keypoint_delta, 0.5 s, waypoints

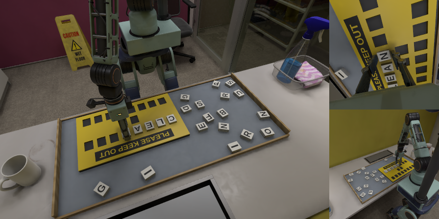R -181 598 428, 0 100 0, -34 0 94, 49. Base. Camera 1400, -3 74 67, 100 4 0

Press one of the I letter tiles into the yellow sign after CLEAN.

R514465477487500496512500502 B500500500
